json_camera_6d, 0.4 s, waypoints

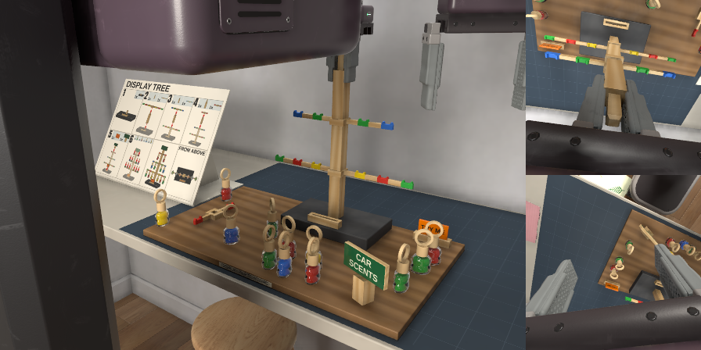R 246 -89 532, 1 95 32, -100 -1 7, 94. L 149 -188 864, 2 94 33, -78 -19 59, 23. Base. Camera 432, -1 -95 -32
{"right": {"position": [0.246, -0.089, 0.532], "rotation": [-0.073, 0.321, -0.944, -0.997, -0.010, 0.073], "gripper": 0.094}, "left": {"position": [0.149, -0.188, 0.864], "rotation": [-0.621, 0.266, -0.737, -0.783, -0.193, 0.591], "gripper": 0.023}, "base": [0.000, 0.000, 0.000]}

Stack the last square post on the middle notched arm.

{"right": {"position": [0.246, -0.089, 0.532], "rotation": [-0.073, 0.321, -0.944, -0.997, -0.010, 0.073], "gripper": 0.094}, "left": {"position": [0.149, -0.189, 0.864], "rotation": [-0.621, 0.268, -0.736, -0.783, -0.193, 0.591], "gripper": 0.050}, "base": [0.000, 0.000, 0.000]}
